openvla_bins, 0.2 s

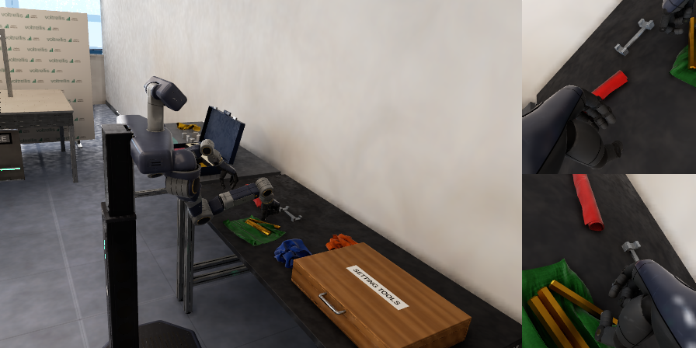R 26 216 2033, -8 93 35, 37 -30 88, 10, tips 17 28 106, 18 63 107, 6 43 73, -10 40 65, -21 39 59. L -170 65 2168, -8 93 35, -95 3 -30, 26, tips 15 -26 124, 21 -67 125, 4 -68 125, -13 -68 121, -28 -69 109. Base. Camera 1799, 8 -93 -35

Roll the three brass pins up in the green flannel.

128 129 129 128 128 128 30 127 126 129 127 131 130 128 128 130 128 128 130 127 128 130 128 128 128 128 128 128 69 128 128 128 128 128 128 128 128 128 128 128 128 128 128 128 128 128 128
